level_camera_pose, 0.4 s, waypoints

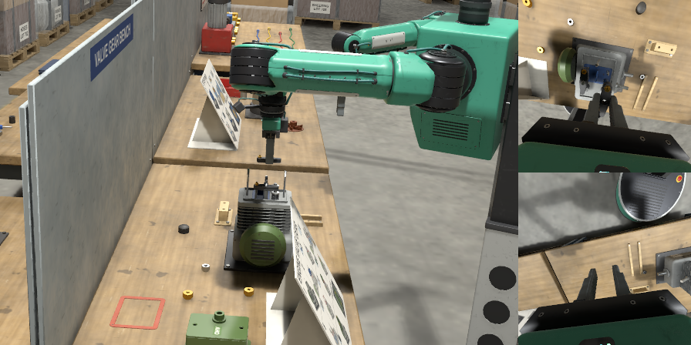R 290 609 2323, 0 100 -1, -5 -1 -100, 28. L 67 661 1972, 2 100 -1, 2 1 100, 17. Base. Camera 933, 2 34 94, 100 -6 0
R572652831500600499495499400028 L517665743502600499502501600017 B500500500

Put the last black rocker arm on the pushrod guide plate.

R572652831500600499496499400028 L516668743502600499502501600001
